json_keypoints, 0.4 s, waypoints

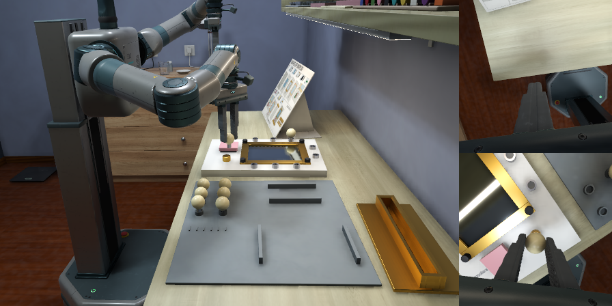R 482 -215 111, -1 0 -100, -72 -69 1, 34. L 402 339 301, 0 0 -100, 0 -100 0, 0. Base. Camera 557 -1406 512, -6 93 -36, 100 5 -3
{"right": {"points": [482.6, -214.9, 230.5, 501.4, -196.8, 110.4, 462.5, -234.0, 110.7]}, "left": {"points": [402.1, 339.2, 421.1, 402.5, 328.9, 301.2, 402.4, 348.9, 301.1]}, "base": [0.0, 0.0, 0.000]}

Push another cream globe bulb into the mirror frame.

{"right": {"points": [554.2, -49.0, 229.5, 570.4, -33.4, 109.5, 537.9, -64.4, 109.5]}, "left": {"points": [402.3, 340.0, 421.0, 402.6, 329.6, 301.1, 402.6, 349.8, 301.0]}, "base": [0.0, -0.1, 0.000]}
